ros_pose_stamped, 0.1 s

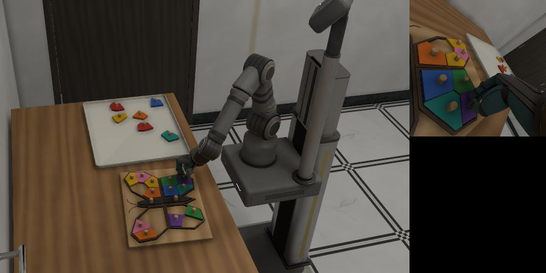R 381 85 837, -2 -3 -100, 43 -90 2, 5, tips 13 29 104, 20 46 105, 5 47 105. Base. Camera 808 1453 2053, -27 -76 -59, -95 29 6
pose: {position: {x: 0.3808, y: 0.0854, z: 0.8374}, orientation: {x: 0.975, y: 0.222, z: -0.015, w: 0.011}}
gripper: {position: 0.0049}
thumb: {thumb_x: 0.0135, thumb_y: 0.0290, thumb_z: 0.1044}
index: {index_x: 0.0204, index_y: 0.0459, index_z: 0.1052}
middle: {middle_x: 0.0054, middle_y: 0.0472, middle_z: 0.1050}
base: {forward: 0.0000, left: 0.0000, turn_left: 0.000}

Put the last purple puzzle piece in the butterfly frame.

pose: {position: {x: 0.3805, y: 0.0857, z: 0.8367}, orientation: {x: 0.975, y: 0.222, z: -0.014, w: 0.011}}
gripper: {position: 0.0000}
thumb: {thumb_x: 0.0135, thumb_y: 0.0342, thumb_z: 0.1034}
index: {index_x: 0.0196, index_y: 0.0433, index_z: 0.1043}
middle: {middle_x: 0.0054, middle_y: 0.0442, middle_z: 0.1040}
base: {forward: 0.0000, left: 0.0002, turn_left: 0.000}
